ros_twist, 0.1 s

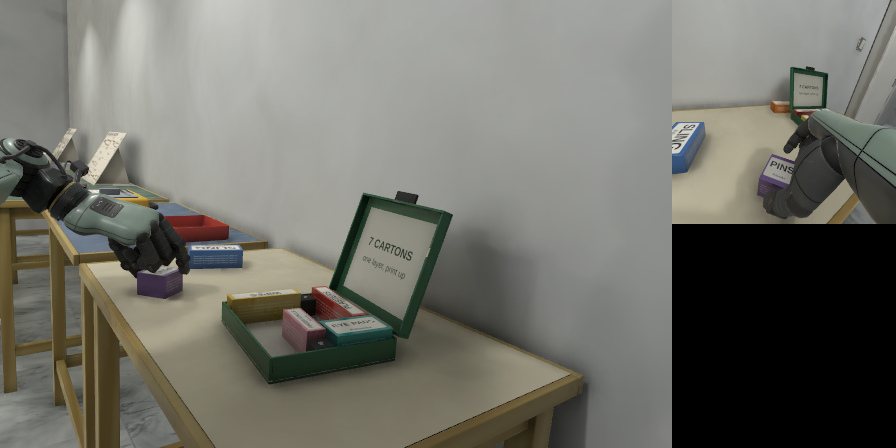R 610 -26 46, 47 -19 -86, -2 -98 21, 46, tips 20 12 148, 19 101 150, 8 53 90, -13 48 80. Base. Camera -100 -488 274, 96 21 -16, 23 -97 7

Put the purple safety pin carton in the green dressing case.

twist: {linear: {x: 0.003, y: 0.000, z: -0.024}, angular: {x: 0.00, y: 0.00, z: 0.00}}
gripper: {position: 0.046}
thumb: {thumb_x: 0.000, thumb_y: 0.000, thumb_z: 0.000}
index: {index_x: 0.000, index_y: 0.000, index_z: 0.000}
middle: {middle_x: 0.000, middle_y: 0.000, middle_z: 0.000}
ring: {ring_x: 0.000, ring_y: 0.000, ring_z: 0.000}
cmd_vel: {linear: {x: 0.000, y: 0.000}, angular: {z: 0.00}}
